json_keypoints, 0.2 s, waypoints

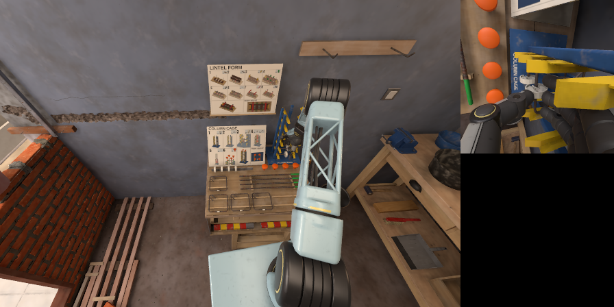R 838 -363 179, 33 -4 -94, 94 -10 33, 12, tips 0 -17 175, 30 17 178, 0 18 178, -30 17 178. Base. Camera 16 191 1079, 67 -11 -74, -16 -99 0
{"arm": {"points": [798.3, -358.5, 292.1, 822.7, -361.4, 173.6, 852.4, -364.7, 184.0], "thumb": [0.0, -17.4, 175.2], "index": [30.3, 16.7, 178.1], "middle": [0.0, 17.6, 177.5], "ring": [-30.3, 16.6, 178.0]}, "base": [0.0, 0.0, 0.000]}

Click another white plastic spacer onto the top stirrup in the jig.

{"arm": {"points": [799.1, -357.7, 274.2, 822.5, -360.3, 155.5, 852.8, -363.7, 165.9], "thumb": [0.0, -19.0, 176.4], "index": [30.3, 16.6, 178.5], "middle": [0.0, 16.7, 178.0], "ring": [-30.3, 16.4, 178.2]}}
